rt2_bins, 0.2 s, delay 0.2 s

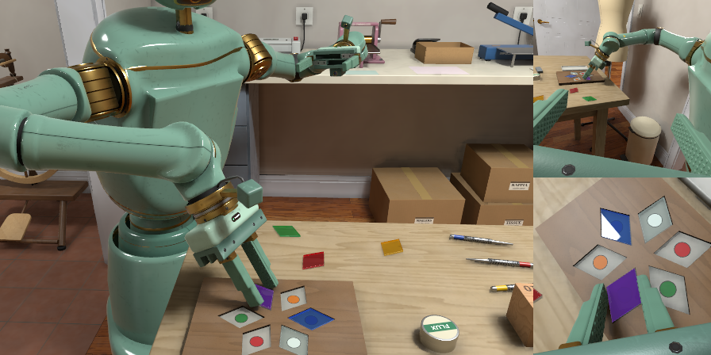R 630 -307 28, 53 9 -84, 17 -99 0, 32. L 372 245 216, 16 -98 -7, -98 -15 -11, 110. Camera 944 -684 425, -57 71 -42, 78 62 -1

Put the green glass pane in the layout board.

0 128 128 128 128 128 128 145 128 128 128 128 128 128 0
